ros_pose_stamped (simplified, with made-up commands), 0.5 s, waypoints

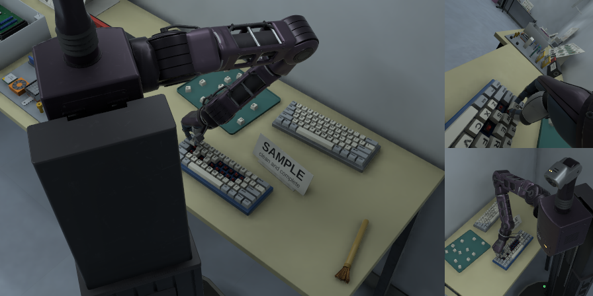R 250 -233 55, 0 0 -100, 86 51 0, 4, tips 13 28 104, 13 51 105, 6 37 55, -8 35 48, -18 35 44. Base. Camera -781 -10 1260, 62 -18 -76, -31 -95 -2
pose: {position: {x: 0.2503, y: -0.2328, z: 0.0554}, orientation: {x: -0.495, y: -0.869, z: 0.003, w: 0.000}}
gripper: {position: 0.0039}
thumb: {thumb_x: 0.0130, thumb_y: 0.0276, thumb_z: 0.1043}
index: {index_x: 0.0135, index_y: 0.0513, index_z: 0.1046}
middle: {middle_x: 0.0055, middle_y: 0.0369, middle_z: 0.0547}
ring: {ring_x: -0.0081, ring_y: 0.0354, ring_z: 0.0480}
little: {little_x: -0.0181, little_y: 0.0350, little_z: 0.0436}
base: {forward: 0.0000, left: 0.0000, turn_left: 0.000}

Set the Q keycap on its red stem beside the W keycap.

pose: {position: {x: 0.2501, y: -0.2341, z: 0.0510}, orientation: {x: -0.511, y: -0.860, z: 0.002, w: 0.001}}
gripper: {position: 0.0000}
thumb: {thumb_x: 0.0132, thumb_y: 0.0342, thumb_z: 0.1020}
index: {index_x: 0.0142, index_y: 0.0464, index_z: 0.1033}
middle: {middle_x: 0.0054, middle_y: 0.0368, middle_z: 0.0555}
ring: {ring_x: -0.0081, ring_y: 0.0355, ring_z: 0.0477}
little: {little_x: -0.0179, little_y: 0.0350, little_z: 0.0436}
base: {forward: -0.0001, left: 0.0000, turn_left: 0.000}
